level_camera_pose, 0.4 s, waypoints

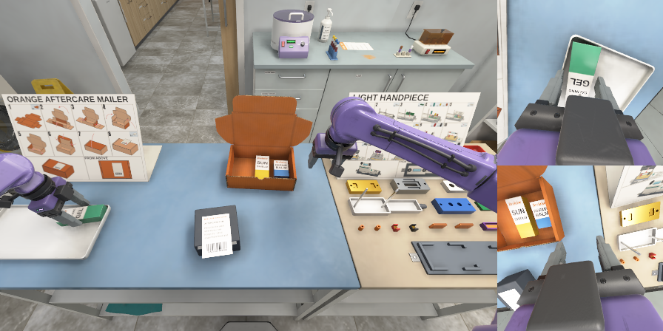R 220 477 428, 1 96 26, 100 0 -6, 60. L -521 594 330, 17 98 3, 16 0 -99, 61. Base. Head 0 49. Camera 630, 0 75 66, 100 0 0
R555619357501596526600500494060 L370649332517598503516500401061 B500500500 E500500

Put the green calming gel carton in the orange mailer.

L370646333518598503517500402034
